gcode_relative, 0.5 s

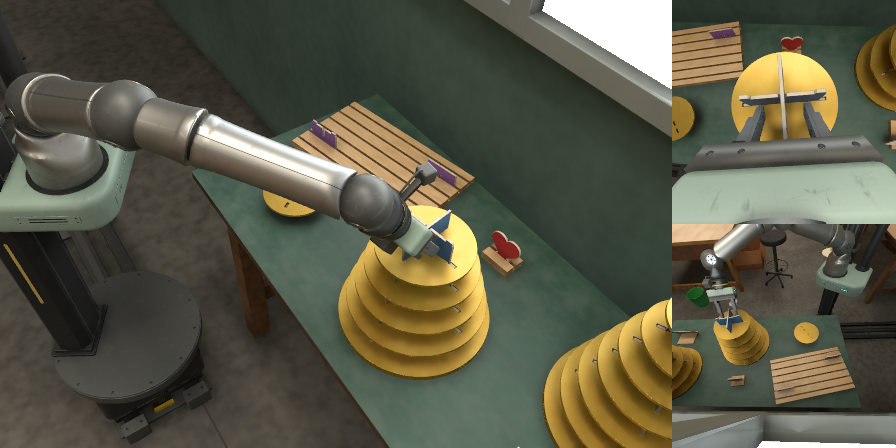R 725 -284 250, 45 36 -81, 64 -77 1, 55. Base. Camera 563 -940 1054, 2 65 -76, 100 -3 0

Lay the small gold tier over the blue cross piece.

G91 G1 X0.4 Y-0.3 Z5.6 A-0.1 B0.1 C0.0 S61.6
